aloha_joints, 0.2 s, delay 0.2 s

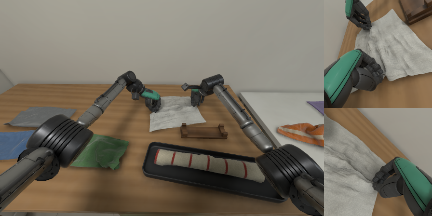R joints 54 17 -32 66 24 -68 17, 681 -176 886, 1 -1 -100, 100 7 1, 0, tips 16 43 123, 21 55 126, 4 53 125, -13 48 122, -27 50 109. L joints 69 5 -37 35 67 -71 -61, 647 44 875, 1 -1 -100, -30 95 -1, 0, tips 15 -42 122, 20 -55 125, 4 -50 122, -13 -50 122, -28 -52 109. Torso joints 274. Base. Head 0 35. Camera 128 0 1337, 76 0 -65, 0 -100 0
[1.197, 0.080, -0.651, 0.613, 1.172, -1.246, -1.071, 0.00, 0.015, -0.042, 0.122, 0.020, -0.055, 0.125, 0.004, -0.050, 0.122, -0.013, -0.050, 0.122, -0.028, -0.052, 0.109, 0.943, 0.302, -0.551, 1.158, 0.420, -1.186, 0.298, 0.00, 0.016, 0.043, 0.123, 0.021, 0.055, 0.126, 0.004, 0.053, 0.125, -0.013, 0.048, 0.122, -0.027, 0.050, 0.109, 0.274, 0.000, 0.000, 0.000, 0.000, 0.618]

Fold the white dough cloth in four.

[1.196, 0.079, -0.652, 0.605, 1.172, -1.244, -1.075, 0.00, 0.018, -0.062, 0.114, 0.020, -0.041, 0.120, 0.004, -0.048, 0.122, -0.013, -0.050, 0.122, -0.028, -0.050, 0.109, 0.944, 0.301, -0.551, 1.155, 0.420, -1.185, 0.297, 0.01, 0.018, 0.061, 0.115, 0.020, 0.043, 0.121, 0.005, 0.047, 0.122, -0.013, 0.049, 0.122, -0.027, 0.051, 0.109, 0.274, 0.000, 0.000, 0.000, 0.002, 0.618]
